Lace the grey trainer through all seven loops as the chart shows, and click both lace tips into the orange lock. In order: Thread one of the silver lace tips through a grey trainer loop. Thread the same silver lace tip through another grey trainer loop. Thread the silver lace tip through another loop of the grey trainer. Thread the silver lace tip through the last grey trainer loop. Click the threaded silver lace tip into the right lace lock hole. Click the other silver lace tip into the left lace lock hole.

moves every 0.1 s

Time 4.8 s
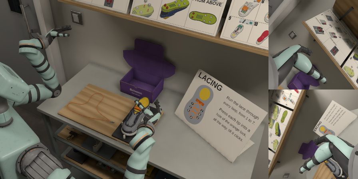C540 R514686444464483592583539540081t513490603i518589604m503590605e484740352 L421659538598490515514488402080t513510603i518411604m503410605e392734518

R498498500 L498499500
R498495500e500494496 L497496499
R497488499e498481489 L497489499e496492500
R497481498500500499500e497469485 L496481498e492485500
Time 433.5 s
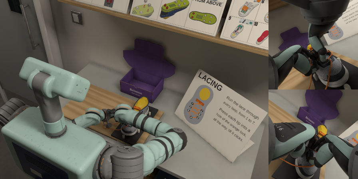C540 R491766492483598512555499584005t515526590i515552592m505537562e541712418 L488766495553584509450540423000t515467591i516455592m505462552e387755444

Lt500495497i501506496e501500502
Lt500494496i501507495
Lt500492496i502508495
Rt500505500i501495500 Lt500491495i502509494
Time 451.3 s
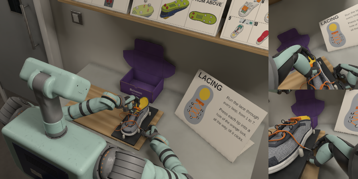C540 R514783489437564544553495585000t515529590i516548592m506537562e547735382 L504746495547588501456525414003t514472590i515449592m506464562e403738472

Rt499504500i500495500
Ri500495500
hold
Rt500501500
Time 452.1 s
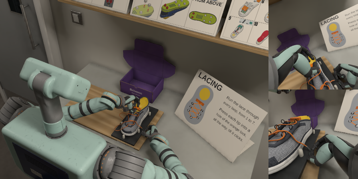C540 R514783489437564544553495584000t515531590i516544591m506537560e547734382 L504746495547588501456525414003t514472590i515449592m506464562e403739472

R499495499m500500497
R501492498
R503489497
R503490497m500500497
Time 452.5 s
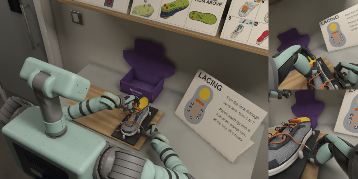C540 R514780489437564544553495585000t515532590i516543591m506537558e548733381 L504746496547588501456525414003t514472590i515449592m506464562e403739472

hold
hold
R499498500m500500498
hold
hold
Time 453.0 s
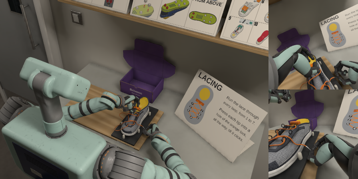C540 R515779489437564544553495585000t515532590i516543591m506537554e549732381 L504746495547588501456525414003t514472590i515449592m506464562e403739472

R501494498498500498500m500501499 L492494502
R503490497495499496500 L485488505
R505487496492499495500 L481484506
R505485497491499494500e517474510 L478483508
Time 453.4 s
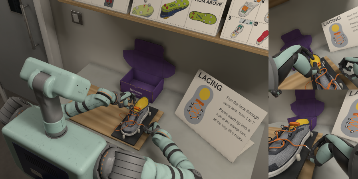C540 R517775487441571537552499585000t515532590i516543591m506538553e553728382 L498741498547588501456525414003t515472590i515449592m506464562e399738474

R504483497491498493500 L476482509
R504481497491497493500 L474481509
R502479498491497494500 L473482509
R499477500491497494500 L472483510
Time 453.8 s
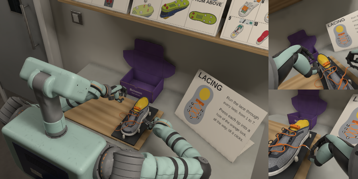C540 R519768486447581525549505587000t515532590i516543591m506538553e559716387 L486733502547588501456525414003t515472590i515449592m506464562e391736476

R497474502491497495500 L471485510
R495471503491497495500 L469487511
R493470503492496495500 L467487512
R490470504493497496500 L465488512
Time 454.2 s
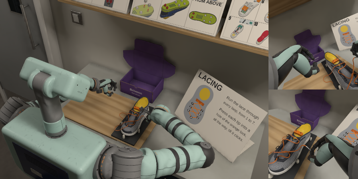C540 R518757487452587514546512588000t515532590i516543591m506538553e562704395 L474729507547588501456525414003t514472590i515449592m506464562e379733478

R487470506494498496500 L464489512
R483469507494498497500 L464490512
R479469508494499498500 L465492512
R477469510495499498500e490476527 L467495511
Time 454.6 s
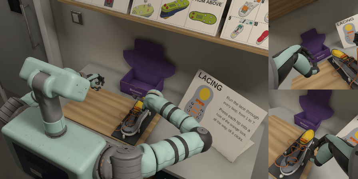C540 R509743491456590504545518587000t515532590i516543591m506538553e560694405 L457724513547588501456525414003t514472590i515449592m506464562e364728477

R475471511496499498500 L471497510
R474475512497500499500 L474500509
R472479513 L478503508500500501500
R471483513499500501500 L481506507
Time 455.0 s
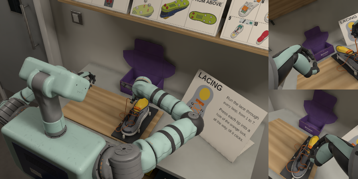C540 R497733497458591500545521587000t515532590i516543591m506538553e553686416 L445726517546589501455524414003t514472590i515449592m506464562e353725473

R470488513500500502500 L482508506501500502500
R468492514 L483510506501499502500
R468495515501500502500 L484512505501499502500
R470498515501501502500 L486512505501499502500
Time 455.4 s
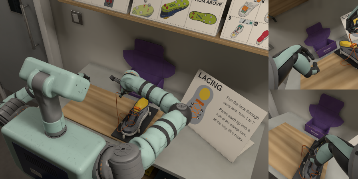C540 R483731503455589500544523587000t515532590i516543591m506538553e544685426 L438731520544590502455524414003t514472590i515449592m506464562e347725468

R471503514501501502500 L488512504501499502500
R473507514502500503500 L490512503501500503500
R474510515502501503500 L493512502501500502500
R475513515502501502500 L496511501501499501500
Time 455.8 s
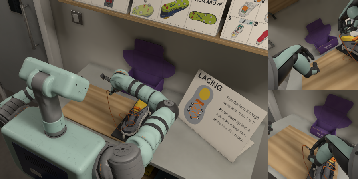C540 R472734510452588501544523587000t515532590i516543591m506538553e533688433 L434736522541591504455524414003t514472590i515449592m506464562e344726465

R476517514502501502500 L498511500
R478520512 L500510499
R481525511 L502510498
R483530509 L505510497
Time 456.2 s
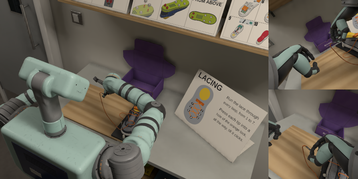C540 R460745517451587502545523586000t515532590i516543591m506538553e521694437 L434743522541591504455524414003t514472590i515449592m506464562e345728463

R488531505501500499500 L508509496
R494528501 L510508496
R502520495500499498500 L513508494500501500500
R509511489499499497500 L517507492
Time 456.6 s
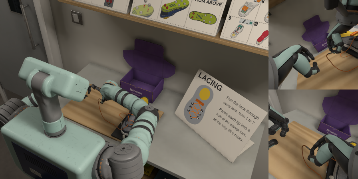C540 R459756517453588501544522587000t515532590i516543591m506538553e515701438 L438747521541591504455524414003t514472590i515449592m506464562e348732462

R514506484498499495500 L522506490501502501500
R517503482497499494500e515495497 L525505489501503501500e521513503
R517501482497499494500 L527504488501503502500
R515499483497498495500 L528503488500503502500
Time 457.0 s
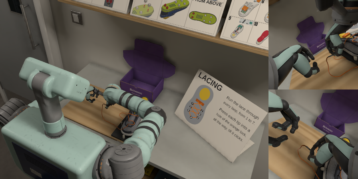C540 R465758510460592498545522587000t515532590i516543591m506538553e522700436 L448750517539592503451524416003t514472590i515449592m506464562e357738463

R512498487497499496500 L527503489500503501500
R509499491498499497500 L525503489501503501500
R505498494 L520501490
R501498497 L515500493500502500500
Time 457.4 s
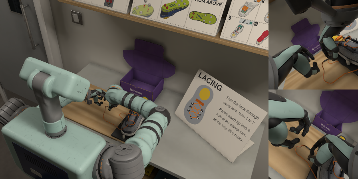C540 R469758507464593495544522587000t515532590i516543591m506538553e526699435 L460752513538593502448523418003t514472590i515449592m506464562e366741465

R500498498499500500500 L508500495
hold
hold
R500499499 L500498499
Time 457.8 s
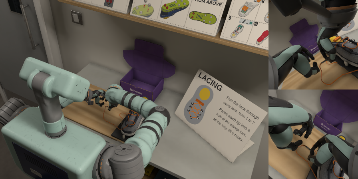C540 R469758506464593494544523587000t515532590i516543591m506538553e525698435 L461752512538593501447523419003t514472590i515449592m506464562e367741465

hold
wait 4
R501498498 L501498498
Rt500505498i501494496
hold
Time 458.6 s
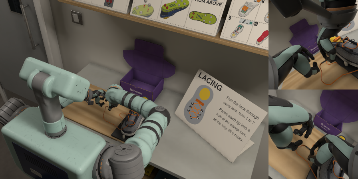C540 R469758506464593494544523587000t515532590i516543591m506538553e526698435 L461752512538593501447523419003t514472590i515449592m506464562e367741465

hold
L504502496
L507506494500499500500
L508509493501498500500
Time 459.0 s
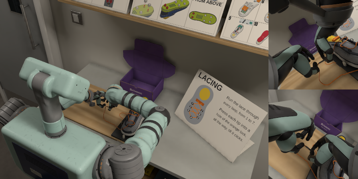C540 R469758506464593494544523587000t515532590i516543591m506538553e526698435 L463754511538593502447523418003t514472590i515449592m506464562e369742464

L508509493
L507507494500499500500
L505505495
L503503497
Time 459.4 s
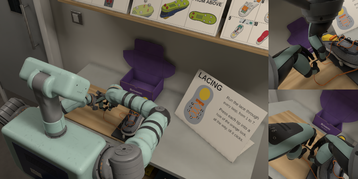C540 R469758506464593494544523587000t515532590i516543591m506538553e526698435 L466758509538592502449523417003t514472590i515449592m506464562e371745462

L501500498
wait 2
Lt500498500i500503500
Lt500496500i500505500
Li500505500
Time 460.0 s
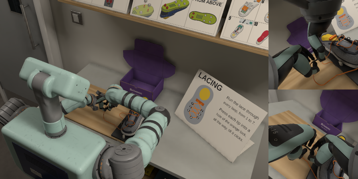C540 R469758506464593494544523587000t515532590i516543591m506538553e526698435 L466758509538592502449523417001t515471590i515451592m506464562e371745461

Lt500496500i501505499
Lt500497500i501505499
Lt500500499i500502499
Lt501496497i501505497m500500498
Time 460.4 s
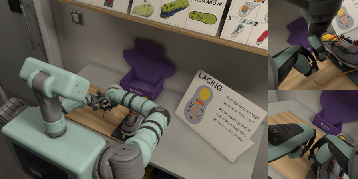C540 R469758506464593494544523587000t515532590i516543591m506538553e526698435 L466758509538592502449523417000t514468591i516455592m506464562e371745461

Lt502491494i502509494m500500497
Lt501490494i502510493
Lt501490495i502510494m500500497
hold
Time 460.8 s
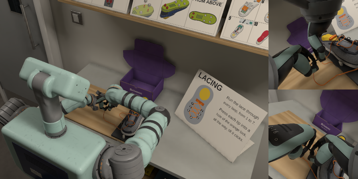C540 R469758506464593494544523587000t515532590i516543591m506538553e526698435 L466758509538592502449523417000t515468589i516456591m506463559e371745461

Lm500500497
hold
hold
Rt500503499i501496497 Lm500500498
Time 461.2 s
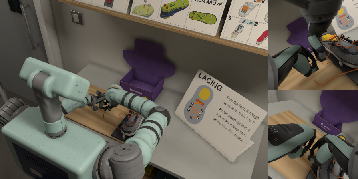C540 R469758506464593494544523587000t515532590i516543591m506538553e526698435 L466758509538592502449523417000t515467590i516456592m506463556e372745461

Rt500501500i500499500
Rt500499500i500501500
Rt500498500i500502500 Lm500499498
Rt500498500i500503500
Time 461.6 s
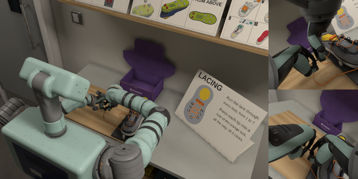C540 R469758506464593494544523587000t515531590i516544591m506538553e526698435 L466758509538592502449523417000t515467590i516456592m506463554e372745461

Rt500497500i499503500
Rt500496500i499503500
Rt500496500
Rt500498500
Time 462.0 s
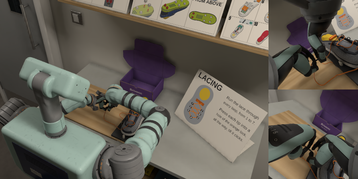C540 R469758506464593494544523587004t515526590i515548592m506538553e526698435 L466758509538592502449523417000t514467590i516456592m506462553e371745461

Rt500501500i500503500m500499503
R501497498t500502500m500499506
R502496497m500499506
R504494496m499500505
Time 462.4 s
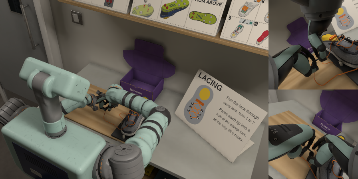C540 R470757506464593494544523587003t515528590i515551592m506537559e526698434 L466758509538592502449523417000t514467590i516456592m506462553e371745461

R507491495m499500504
R510490496 L501498498500499499500
R513489497501501502500 Lt502490494
R516488498501501503500 L501499497499498498500
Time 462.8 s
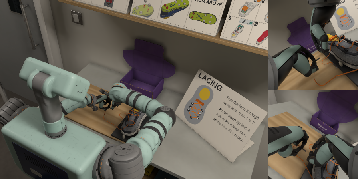C540 R475753505462592495545523586003t515528590i515551592m505537562e531696433 L466758509539592503450524417000t514467590i516456592m506462553e372745461

R519487500502501504500 L502500496498497496500
R521487501502501505500 L502500495498497496500
R518489500501501505500 L502499495499498497500
R513492500501501504500 L502499496499499498500
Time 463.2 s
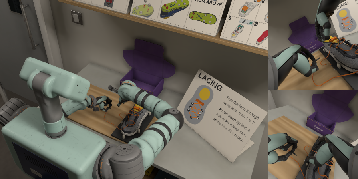C540 R482749506457590498545524586003t515528590i515551592m505537562e538695429 L467758507544590502454524414000t515467590i516457592m506462553e372747458

R507495500 L501499498500499499500
hold
hold
hold
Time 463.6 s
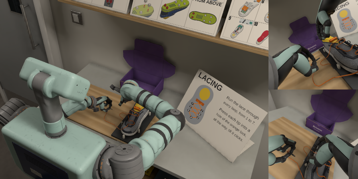C540 R484748506455589498544524586003t515528590i515551592m505537562e539695428 L467758507544590502455524414000t515467590i516457592m506462553e372748457

hold
R503502492502501496500i500499500 L504501496501500499500
R507505485503502492500 L508504494503499498500
R509507480504503490500t500503499i500497499m500500499 L512506492505499498500
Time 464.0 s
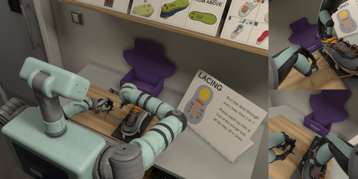C540 R486750503462593502548517586003t515528590i515550592m505537562e541695426 L469760506546589505456528414000t515467590i516457592m506462553e374749455

R510509478505503489500t500502500i500498500m500500501 L514507490507499497500
R511510478505503488500t500501500i500499500 L514508490507499497500
R510510479504503488500t500502499i500497499m500500499 L514508491506499498500
R508510483503503491500t500500501i500499500m501500500 L514507491504500498500
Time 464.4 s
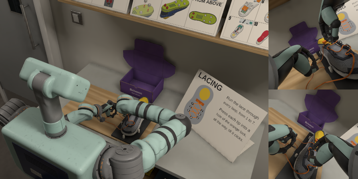C540 R491755494479597511554502584000t515531590i515548591m505536562e544697423 L476764502549586514458537417000t515467590i516457592m506462553e378753449

R506511487502502494500t500501500i500498499e502504496 L512505492503500498500
R503512491t500500501i500499501m500500501e500504498 L511503492
R500512496t500501500i500499500 L511501492
R499512499t500503499i500497499m500500499 L510501492
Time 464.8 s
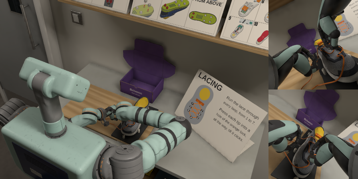C540 R492761491483598512555499584000t515531590i515547592m505536562e545699422 L481766499550585515459539418000t515467590i516457592m506462553e382754445

R498511500t500501500i500499500m500501500 L509500493
R497509501i500501500 L506499494
R498506501t499496501i499505501m500500501 L504499495
R499502500t499495500i499506500 Lt503489493
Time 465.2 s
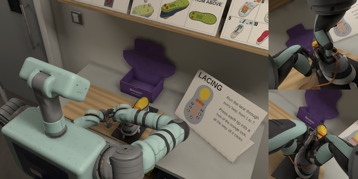C540 R492765492483598512555499584000t515530590i515549592m506537562e543702422 L484766497550585515459539418000t515467590i516457592m506462553e385755444

Rt500495500
hold
hold
hold
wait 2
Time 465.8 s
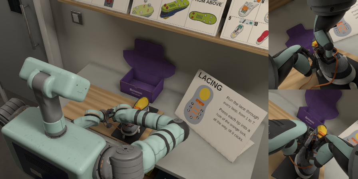C540 R492765492483598512555499584005t515527590i515552591m506537563e543702422 L484766498550585515459539418000t515467590i516457592m506462553e385755444

R499499499 L501498499501500502500
L502498499502500503500
R499499500
hold
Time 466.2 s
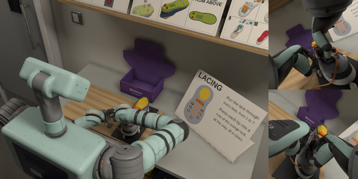C540 R491765492483598512555499584005t515527590i515552591m506537563e543703422 L484766498548586517458539418000t515467590i516457592m506462553e387755444

R499499500 L501498497
L503498496
R499499499 L506498495
L507497494
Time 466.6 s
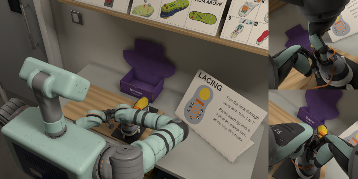C540 R491766492483598512555499584005t515527590i515552591m506537563e542703422 L486766496548586517458539418000t515467590i516457592m506462553e388755443

L506497495e503499504
R499498499 L504497496e501498508
hold
hold
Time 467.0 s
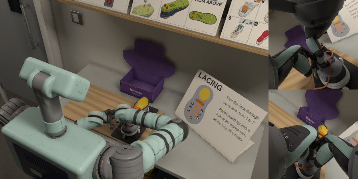C540 R491766492483598512555499584005t515527590i515552591m506537563e542703422 L488766495548586517458539418000t515467590i516457591m506462553e389755445

Lt502491495i501507496
Rt500506500i501495500 Lt502492496i501506497
Lt502492495i501506496
L501499498t502491494i501508495
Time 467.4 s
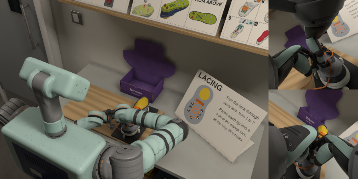C540 R491765492483598512555499584000t515531590i516548592m506536563e542703422 L488766495548586517458539418000t515467590i517456592m506462553e389755445

Rt500503500i500495500 Lt502490493i501509494
Ri500495500 Lt502489493
Rt500503500i500499500 Lt503489493
Rt500501499i500498498
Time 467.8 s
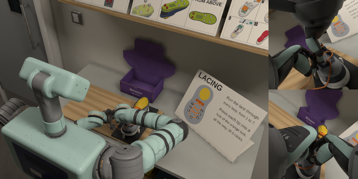C540 R491765492483598512555499584000t515533591i515546592m506536562e542703422 L488766495548586517458539418000t515467590i516456592m506462553e389755445

Rt500504498i501495497m500500498
Rt501506496i502493496m500500497
Rt501505497i501493497
Rt500502499i500496499m500500497
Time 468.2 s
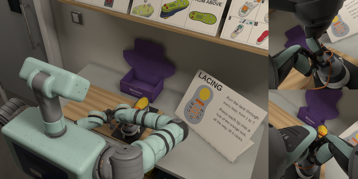C540 R491765492483598512555499584000t515534590i516545591m506536560e542703422 L488766495548586517458539418000t515467590i516456592m506462553e389755445

Rt500503499i500496498m500500497
Ri501496498
Rm500500498
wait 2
Rt500502499i500497498
Rt501499499i500500499m500500503
